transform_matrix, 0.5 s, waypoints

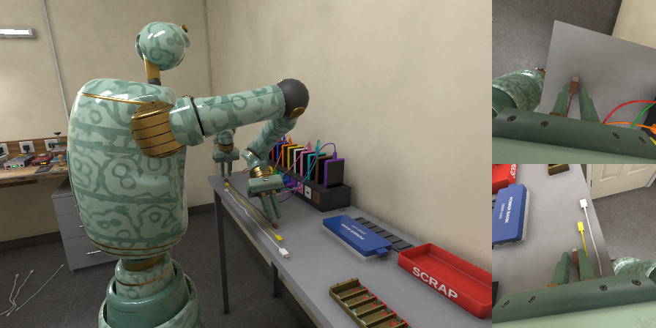R 392 -179 36, 0 -67 -74, -100 -1 1, 17. L 383 298 35, 0 20 -98, 100 1 0, 21. Base. Camera 62 -863 406, 33 91 -26, 94 -35 -4
right matrix: 0.015 -1.000 0.004 0.392 -0.740 -0.014 -0.673 -0.179 0.673 0.008 -0.740 0.036; gripper: 0.017
left matrix: -0.015 1.000 -0.002 0.383 0.979 0.015 0.204 0.298 0.204 0.001 -0.979 0.035; gripper: 0.021
base: 0.000 0.000 0.000

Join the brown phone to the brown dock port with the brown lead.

right matrix: 0.014 -1.000 0.004 0.391 -0.740 -0.013 -0.672 -0.179 0.672 0.007 -0.740 0.014
left matrix: -0.017 1.000 -0.003 0.383 0.979 0.017 0.204 0.298 0.204 0.001 -0.979 0.013
